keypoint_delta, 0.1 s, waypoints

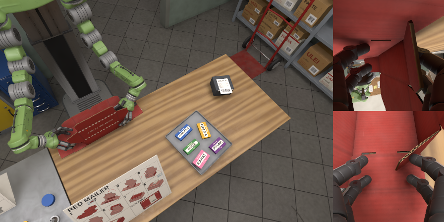R -487 1117 409, 60 70 39, 55 -1 -84, 62, tips 18 -38 146, 18 40 146, -18 38 146, -18 -38 147. L -243 1125 520, -48 55 -68, 77 -11 -63, 56, tips 18 36 147, 18 -36 146, -18 -35 146, -18 35 147. Base. Camera 2009, 4 88 47, 100 -4 0

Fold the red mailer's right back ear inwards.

R521503521508499495499500500t500500500i500498500m500500500r500500500 L499518500505499496498502502t500500500i500499502m500500500r500501500 B500500500
